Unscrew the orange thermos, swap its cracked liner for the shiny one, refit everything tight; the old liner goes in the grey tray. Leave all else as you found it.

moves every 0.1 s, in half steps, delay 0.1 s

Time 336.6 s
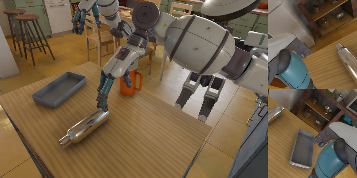C536 R446568476499600500442500419119t521486652i530630654m506630655e477597574 L492586360499600500559500581119t522514652i530370654m506370654e612563343

hold
R500502500 L500502500
Re502500501 Le502498501
Re503498502 Le503492500
Re504498501 L500500500e504488501
R500502500e504500501 Le504486501
Re506498502 Le506484499
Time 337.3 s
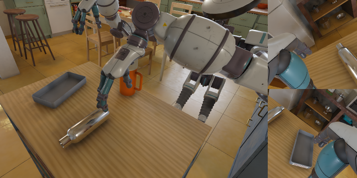C536 R446568477499600500442500419119t521486652i530630654m506630655e478597574 L492586360499600500559500581119t522514652i530370654m506370654e613560343

Re508498503 Le506484499
Re509496502 Le507480500
Re509498502 Le507480500
Re509498502 Le507480500
Re509496502 Le506482502
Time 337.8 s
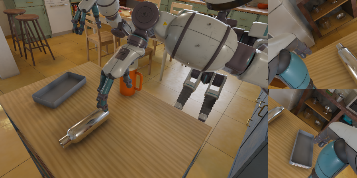C536 R446569476499600500442500419119t521486652i530630654m506630655e480596574 L492586360499600500559500581119t522514652i530370654m506370654e614556343

R500500500e509496502 Le504482501
Re507496500 L500500500e504484501
R500498500e506498499 L500498500e504488501
hold
hold
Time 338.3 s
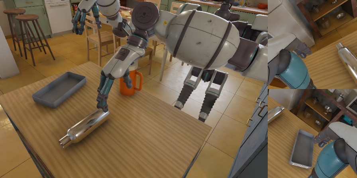C536 R446569476499600500442500419119t521486652i530630654m506630655e482595575 L492587360499600500559500581119t522514652i530370654m506370654e615552343

hold
hold
R502498501
hold
hold
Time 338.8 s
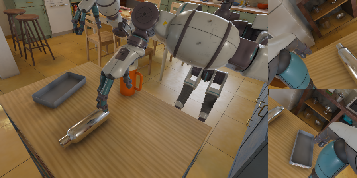C536 R446569477499600500442500419119t521486652i530630654m506630655e482595575 L492587360499600500559500581119t522514652i530370654m506370654e615552343

B500503496
B501508488
B502513478
B504519468
B505524460
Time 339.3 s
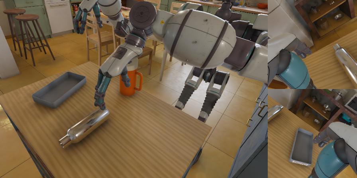C536 R448569482500600500438500421119t521486652i530630654m506630655e490595580 L488587364499600500562500578119t522514652i530370654m506370654e610552341

B505529454
B506532449
B507534444
B507535441
B507536441
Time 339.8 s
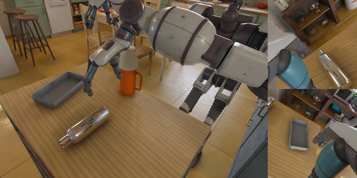C536 R458568502499600500426500432119t521486652i530630654m506630655e513595590 L478586379499600501574500567119t522514652i530370654m506370654e595552337

L500500500 B507536442
B507534444
B506531448
B506527454
B505523461
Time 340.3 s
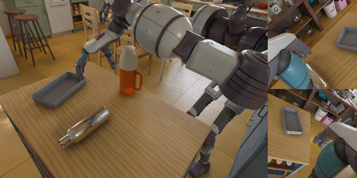C536 R475568525499600500414499449119t521486652i530630654m506630655e547595600 L469586400499600501587500550119t522514652i530370654m506370654e575552334

B503519469
B502514478
B501507488
hold
hold
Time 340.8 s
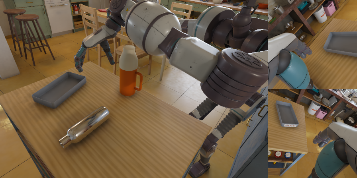C536 R485568535499600500409499459119t521486652i530630654m506630655e565595602 L466586411499600501591500541119t522514652i530370654m506370654e564552335

hold
hold
hold
hold
hold
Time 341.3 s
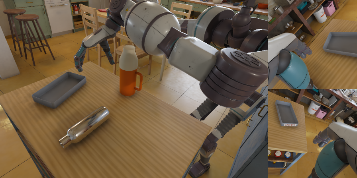C536 R484568535500600500409500459119t521486652i530630654m506630655e564595602 L466586411499600501591500541119t522514652i530370654m506370654e564552335

Li502500500m501500500
Li503500500m502500500
Li503500500m503500500
hold
hold
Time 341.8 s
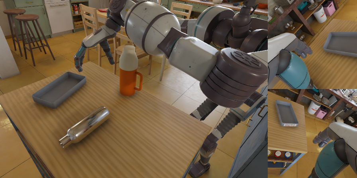C536 R484568535500600500409500459119t521486652i530630654m506630655e564595602 L466586411499600501591500541119t522514652i533371654m508370654e564552335

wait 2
R501514478491500496500 L510486510500512500500t500499500i500504501m500501500
R502528454479500492500 L521470518500528500500t500496501i500508501m500505500
R502542431468502486500 L533452530500542500500t500493501i500510501m500508500
R502552414462502484500 L541442536500550500500t500490501i501510500m500510500
R502558407459502482500 L544440538500554500500t500489501i501510500m500511500e518484479
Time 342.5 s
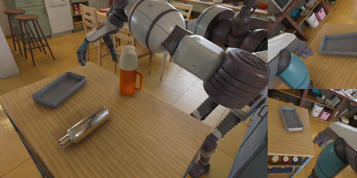C536 R485574526506599487409500459119t521486652i530630654m506630655e564599600 L470581415500600500597500524113t522510653i533379655m509374654e566550332

R502560407456502482500 L543444540501556498500t500489500i500510500m500511500e516486482
R501560406456502482500 L543452540502556497500t500490500i500504500m500511500e511494486
R502562404456502482500 L543462540502556497500t500496500i500503500m500505500
R502562404456502482500 L543470540501558498500t499496500m500504500
R503562402455502484500 L543478540501558498500t500493500i500504500m500503500
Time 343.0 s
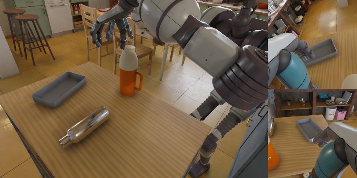C536 R486591496522583449408500460119t521486652i530630654m506630655e566623590 L483566426500600499595500468084t522495653i534390655m509390654e569549328

R505564404455502484500 L546490539501556498500t499500500i500500499m500501500
R508566403456502482500 L544498541504556498500t500498500i500501500m500502500e492528504
R512568407459502482500e540606420 L544502541502556497500t500502500i500499500m500499500e491526508
R517568410462502484500 L541504538501554498500e488526513
R520558427470502490500 L536502532501546498500
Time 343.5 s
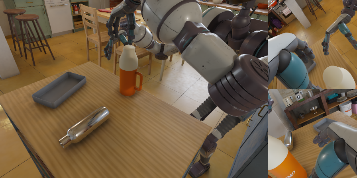C536 R488605472532556424408500461119t521486652i530630654m506630655e571645576 L494565436500600499570500429079t521491654i534392655m509393654e568554329

R520550447479502492500 L528510523502534497500
R510524473 L515504514502520497500
R503510490497500498500
hold
hold
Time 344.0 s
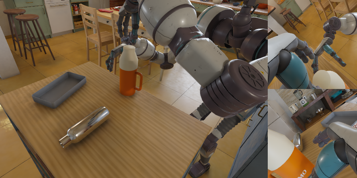C536 R492614460535541416408500462119t521486652i530630654m506630655e580657565 L500565441500600500549500413080t521492653i534392655m509392654e566558332

R506500485t500502501i500499501m500498500 L500502500500518500500t500499500i500502500m500502500
R514504468t500504501i500496501m500495500 L503504500500540500500t500499500i500501500m500501500
R520506450t500508502i500495501m500497500 L501508498500562500500t500491500i500505500m500505500
R524508441t500502501i500499500m500499500 L500510497500578500500t500499500i500501500m500501500
R526508439t500504501i500503499m500499500 L501510498500584497500t500498500i500502500m500502500e464520558
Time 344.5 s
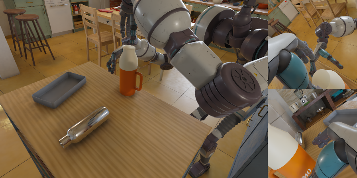C536 R495615452535541416408500462112t522492653i530621656m506627654e579659562 L500566441499600500517500401073t521488654i534395655m509394654e561564338

R522506444t500501500i500506498m500498500 L503508500500584497500t500502500i500499500e464502561
R519504454t500504500i500502499m500495500 L503508500498586499500e472464554
R515504466i500502499m500495500 L502508497498586499500e482424544
R509502482t500503499m500495500 L502504497498584499500e485400546
Rt500503500i500508498m500495500 L502506497497584500500e484408555
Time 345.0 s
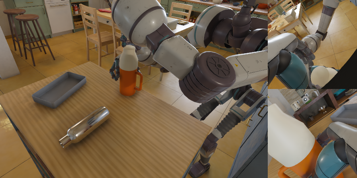C536 R500616440535541416408500462105t522496654i529619657m506622654e578661558 L500568440500600501449501414074t521489654i534395655m509395654e555558349

Rt500504500m500495500e500504500 L501506498497586500500e486416565
Rt500505500m500495500 L501508498497582500500e488422566
Rm500495500 L502522497497566500500e490452550
Rt500504500m500495500 L502536497497548500500t500499500i500502500m500502500e496470532
Rt500505500i500501500m500495500 L501538496498526499500t500496500i500505500m500505500e498486516
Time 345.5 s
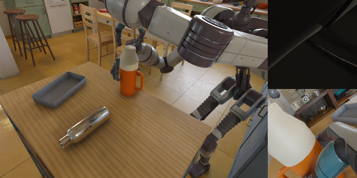C536 R500617440535541416408500462098t522502653i530627654m506614654e578662557 L501573439500600501403500474074t521489654i534395655m509395654e552538364

Rm499500500 L500528497497510500500e498498506
Rt499500500m500499500 L500514500t500496500i500505500m500505500e499500502
Rt500513501i500492503m500495500 Lt500496500i500505500m500505500
Rt501528499i500482504m501490499 Li500505500m500505500
Rt502538496i500475504m500486498 L500500500t500496500i500505500m500505500
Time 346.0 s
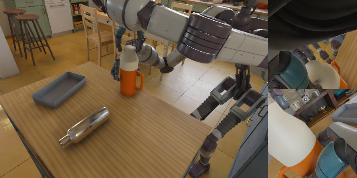C536 R500617440535541416408500462092t521506654i530623656m506613654e578662557 L501578439500600500402500482061t521484654i534402655m509403655e552538365

Rt502536496m500485499 Lt500496500i500505500m500505500
Rt502537496 Lt500496500i500501500m500505500
Ri500485502 Lt500496500m501500500
Lt500499500i500501500m500501500
Lt501487498i499508499m500507498
Lt502474495i499515498m499514496
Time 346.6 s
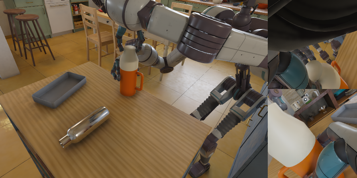C536 R500617440535540415408500462088t521506654i530617657m506611655e578662557 L501578439500600500402500482053t522479654i534405655m509407655e552538365

Lt503464491i498520496m499519494
hold
Lt503464490i498521496m500519494
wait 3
L501498496500458500500
L500498493500416500500e532494424
L500498490502396501500
L500498493502394501500t510464491m499520494e553484400
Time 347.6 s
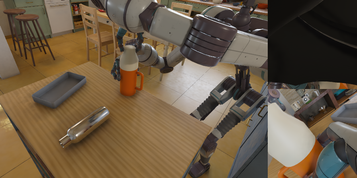C536 R500617440535540416408500461088t521506654i530617657m506611655e577662557 L501578439500600499411500455049t516477653i535408655m509408654e555537358

L500498497503394502500e564474398
L498498499503394502500e571460406
L498498499503396502500e577446418
R500500500 L500498497502398504500
L500498497502402504500e577408460
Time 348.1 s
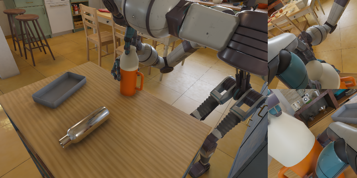C536 R500617440535540416408500462088t522506654i530617657m506611655e578662557 L501578438501600499495499400049t522478653i535408655m509410654e574524332

L500496500502408504500
L500496500502418504500e571376516
L500494500502428504500
L499494502500432503500e562362571
L499494502500436503500
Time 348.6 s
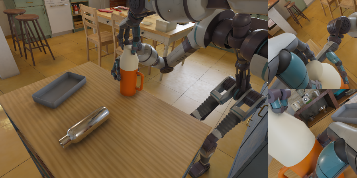C536 R500617440535540416408500462088t521506654i530617657m506611655e578662557 L501578438501600500566499425049t522478654i535408655m509410654e591493338

L499494502499442504500e542404577
L500494500499444504500e520456543
L498496499500446503500e505482524
Rt503539496i499486502m501487499 L496494499500440503500e495488524
L497494500500432503500e486492529
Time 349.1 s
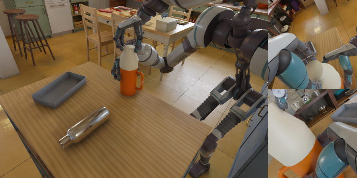C536 R500616440535540416408501462088t522506654i529617657m506611655e577662557 L501578438502600500595499469049t522478654i534408655m509410655e595481350

L498494503498424503500e470506530
L498494506498414503500e448528529
L498496503498402503500e426552529
L497496500498396503500e408574533
L497498500498396503500e402588541
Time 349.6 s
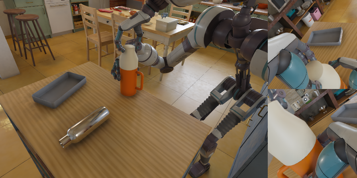C536 R500616440535540416408501462087t523506654i529616657m506611655e577662557 L501578438501600501593498536049t522478654i534408655m509410655e585487355

L497498500497396500500e421560566
Rt499538495 L499498502496396499500
L502498504496396499500e452522584
L502498504496396499500t503469493i498515497m499514496e438566556
L498498499496396499500t501488498i499506499m500505498e453550552
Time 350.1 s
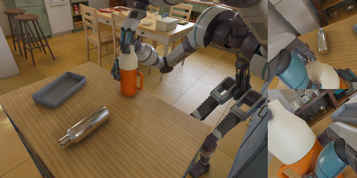C536 R500616440535540416408501462087t524506654i529617657m506611655e577662557 L501577438500600502524498597049t522478653i534408655m509410654e567501370

L496500495498402499500t500501500i500499500m501500500e482504561
L500498500497434500500m501500500
Lt501500500i500499500m500499500
Rt498537496i501486502 Lt501500500i500499500
L498500496501504498500t502501500i500497500m500498500
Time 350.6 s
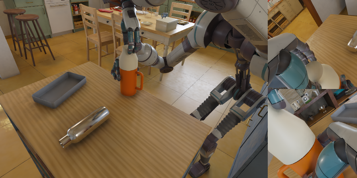C536 R500616440535541416408501462087t523507654i529617657m506611655e577662557 L501577438500600500459500591054t520481654i534406655m509408655e561506380

L500500497501540498500t502505500i500494500m500495500e502504477
L499500502500582500500t501507500i500492500m500491500
L499500502500606500500m500490499
L500500500500612500500t499502500i499497500m500495500
L500500500502612501500m500499500e535494414
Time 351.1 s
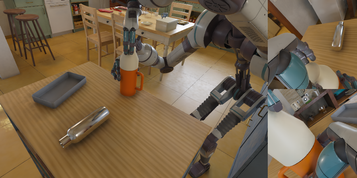C536 R500617440535541416408501462088t521506654i530617657m506611655e578662557 L500577438501600500517500598070t522488654i534398655m509397654e564505368

L500500500502610501500t500499500
L502498501502610501500m500501500e541518393
L502500501502610501500i500501500
L501502498502608501500e541550386
L501502498504606501500
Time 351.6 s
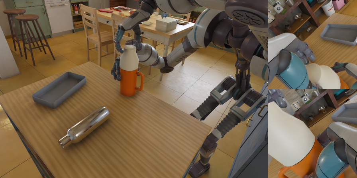C536 R500617440535541416408501462088t521506654i530617657m506611655e578662557 L501577439501600499589500546069t522487653i533397655m509397655e572509348

L501500498504600501500e534568405
L501502498504592498500
Rt502538496i499487502 L502500501504586498500e516568442
L500502500504582498500e511554458
L500502500503580500500
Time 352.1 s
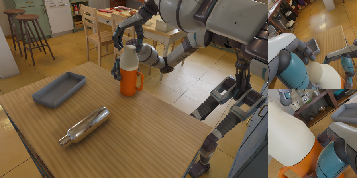C536 R500617440535541416408501462087t521506654i530616657m506611655e577662557 L501577439500600498592499460069t522487654i533398655m509397655e578525327

L500500500503578500500
L500504500504578498500e476580495
L500502500502580497500
L502502501502584497500
L500502503502588497500e448562546
